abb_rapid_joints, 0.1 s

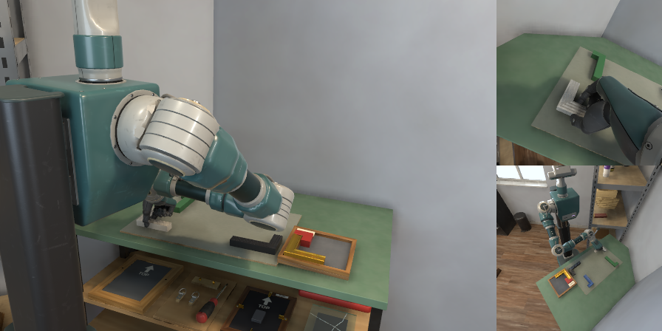R joints 52 6 -95 109 14 -79 97, 357 227 876, -7 29 -96, 97 24 -1, 9, tips 15 31 124, 16 66 125, 6 44 72, -10 40 64, -21 39 58. Torso joints 761. Base. Camera -389 -577 1428, 80 50 -33, 54 -84 3
MoveAbsJ [51.9,6.3,-95.0,108.8,13.9,-79.0,97.3], vmax, fine, tool0;
g_MoveTo 9.1;
Set_thumb [15.2,31.0,123.8];
Set_index [15.6,66.5,124.9];
Set_middle [5.9,43.8,71.9];
Set_ring [-9.7,40.1,64.2];
Set_little [-21.4,39.1,57.8];
Set_torso [760.6];
Set_base [0.0,0.0,0.0];

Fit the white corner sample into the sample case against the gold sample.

MoveAbsJ [52.1,6.2,-94.7,109.2,14.2,-79.5,97.2], vmax, fine, tool0;
g_MoveTo 0.0;
Set_thumb [16.1,45.3,120.0];
Set_index [17.5,53.0,121.7];
Set_middle [5.9,43.8,68.9];
Set_ring [-9.7,40.1,61.1];
Set_little [-20.4,40.1,54.8];
Set_base [0.1,0.0,0.0];
